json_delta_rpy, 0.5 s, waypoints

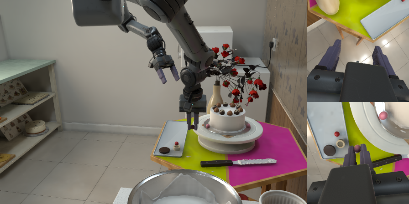R 337 -287 106, 4 16 -99, 98 -18 1, 13. L 299 110 183, 32 -53 -78, -85 -52 0, 70. Base. Camera 150 -1261 553, 4 94 -33, 100 -5 -3

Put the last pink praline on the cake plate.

{"right": {"position": {"x": 112.9, "y": -35.1, "z": 22.9}, "rotation": {"roll": -0.2, "pitch": 0.4, "yaw": 4.4}, "grip": 0.11}, "left": {"position": {"x": 0.0, "y": -0.1, "z": 0.0}}, "base": {"forward": -0.2, "left": 0.0, "turn_left": 0.0}}
